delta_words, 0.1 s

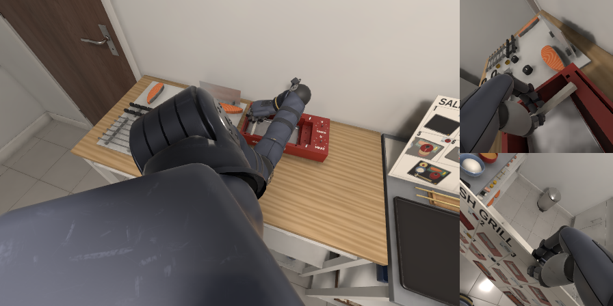R 462 311 -318, -19 98 9, 89 21 -40, 0, tips 15 39 124, 21 54 125, 4 50 126, -13 47 121, -27 50 109. L 111 633 591, -11 99 5, 94 13 -32, 5, tips 14 -38 124, 24 -58 125, 6 -58 124, -10 -43 56, -22 -42 51. Base. Head 73 56. Camera 694, 0 83 56, 100 0 0

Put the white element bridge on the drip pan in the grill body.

R up 1 away 2 tipaway 0t498514495i500492497m500495498r501499499l500500500 L down 12 tipleft 2 close 5t501491497i499506498m500504498r500501500l500500500 B500500500 E500500
